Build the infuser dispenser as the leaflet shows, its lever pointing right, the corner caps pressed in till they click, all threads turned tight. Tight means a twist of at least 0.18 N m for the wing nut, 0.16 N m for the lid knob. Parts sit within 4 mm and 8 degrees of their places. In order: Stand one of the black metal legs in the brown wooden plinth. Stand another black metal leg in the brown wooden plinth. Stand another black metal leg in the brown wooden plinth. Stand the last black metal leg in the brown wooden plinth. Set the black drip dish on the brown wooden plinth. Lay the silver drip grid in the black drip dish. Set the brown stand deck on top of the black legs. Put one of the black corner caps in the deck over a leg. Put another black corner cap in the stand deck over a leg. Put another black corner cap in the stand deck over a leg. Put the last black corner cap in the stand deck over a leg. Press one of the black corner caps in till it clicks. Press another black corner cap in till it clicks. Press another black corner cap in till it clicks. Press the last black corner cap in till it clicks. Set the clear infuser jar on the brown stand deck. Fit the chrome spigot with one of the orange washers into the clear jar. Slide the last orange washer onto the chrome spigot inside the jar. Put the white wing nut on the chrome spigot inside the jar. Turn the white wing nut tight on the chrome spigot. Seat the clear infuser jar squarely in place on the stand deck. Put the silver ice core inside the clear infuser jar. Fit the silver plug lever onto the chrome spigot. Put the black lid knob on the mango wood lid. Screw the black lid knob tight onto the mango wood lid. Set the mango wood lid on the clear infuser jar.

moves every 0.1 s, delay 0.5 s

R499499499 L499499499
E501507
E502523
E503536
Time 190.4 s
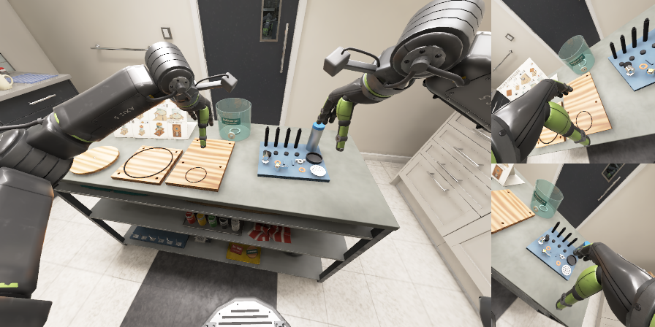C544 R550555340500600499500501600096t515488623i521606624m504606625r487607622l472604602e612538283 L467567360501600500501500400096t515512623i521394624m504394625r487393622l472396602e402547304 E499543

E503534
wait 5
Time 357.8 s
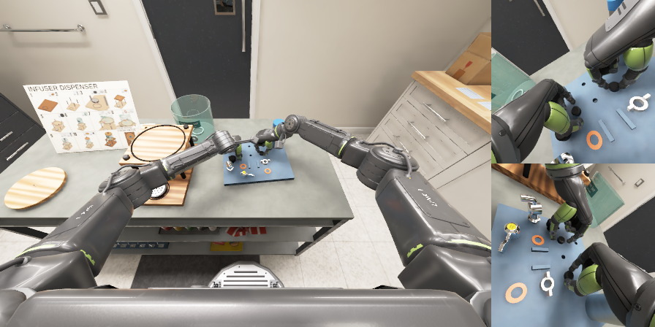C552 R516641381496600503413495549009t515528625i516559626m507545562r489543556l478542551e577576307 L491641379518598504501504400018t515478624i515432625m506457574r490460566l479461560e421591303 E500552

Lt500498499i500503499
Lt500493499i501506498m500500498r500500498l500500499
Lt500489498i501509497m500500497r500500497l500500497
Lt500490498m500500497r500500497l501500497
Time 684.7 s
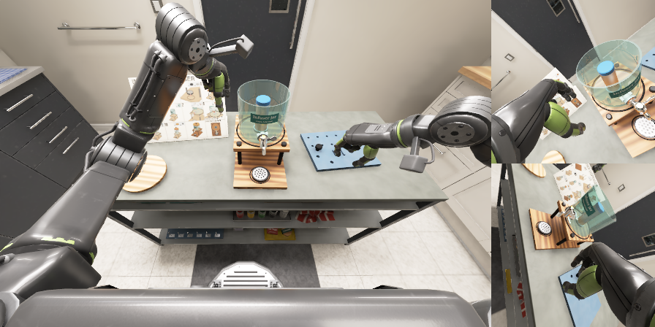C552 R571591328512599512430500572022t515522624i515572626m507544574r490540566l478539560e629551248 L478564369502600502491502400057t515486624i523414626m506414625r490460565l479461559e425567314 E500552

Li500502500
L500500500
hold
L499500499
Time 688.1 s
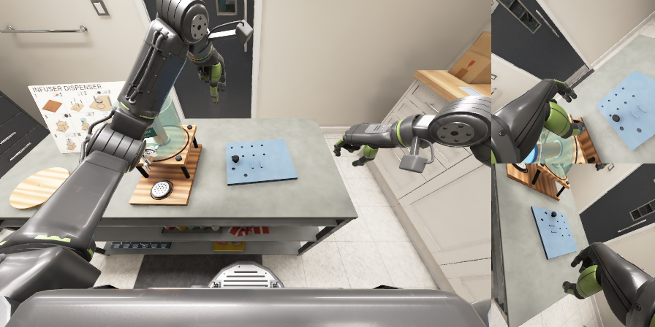C552 R570591328512599512430500572022t515522624i515572626m507544574r490540566l478539560e626551247 L476563371500600500492499400054t515487624i524419626m506419625r490460566l479461559e423565314 E500552

hold
hold
hold
R501500499
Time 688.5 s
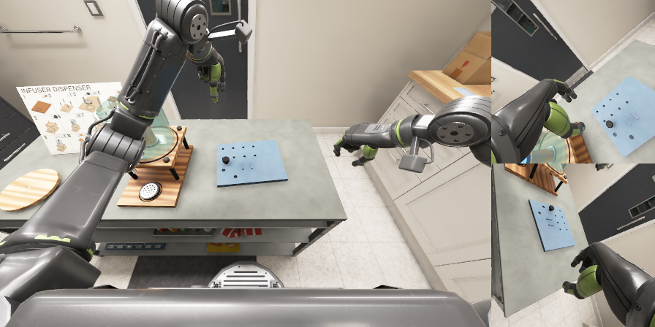C552 R570591328512599512430500572022t515522624i515572626m507544574r490540566l478539560e628551248 L476563371500600500492500400054t515487624i524419626m506419625r490460566l479461559e425565314 E500552

hold
hold
hold
hold
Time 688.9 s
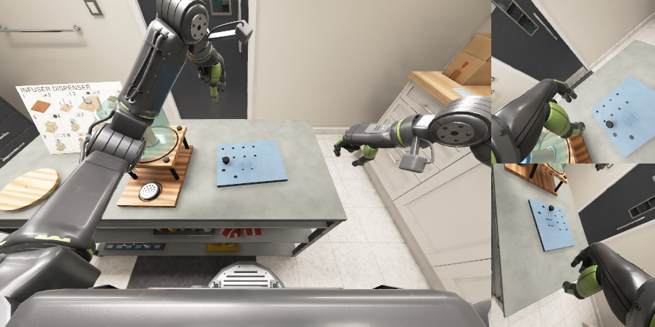C552 R571591328512599512430500572022t515522624i515572626m507544574r490540566l478539560e629551248 L477563371500600500492500400054t515487624i524419626m506419625r490460566l479461559e427565314 E500552

L498510498
L499523497
L498536497
L498543497
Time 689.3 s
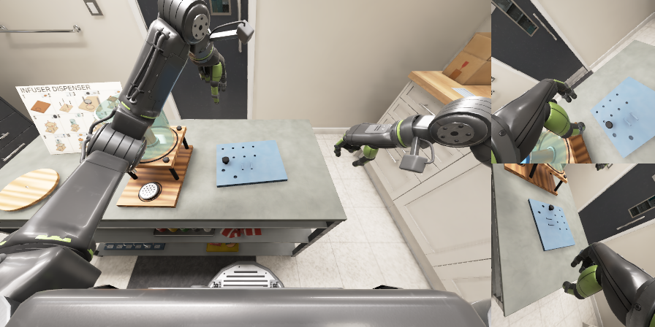C552 R571591328512599512430500572022t515522624i515572626m507544574r490540566l478539560e629551248 L477563371500600500492500400054t515487624i524419626m506419625r490460566l479461559e426565314 E500552

R499499499 L497548497
L497548496
L497548496500501500500
L498548496
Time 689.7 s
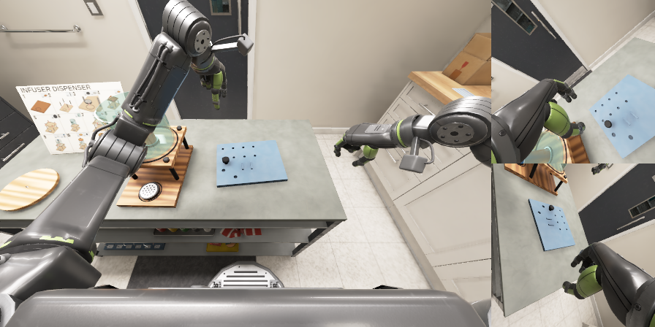C552 R571591328512599512430500572022t515522624i515572626m507544574r490540566l478539560e629551248 L476575370500600500492500400054t515487624i524419626m506419625r490460566l479461559e424571313 E500552

L498548496
L498548497
L498547497e492520483
L498547496500500499500
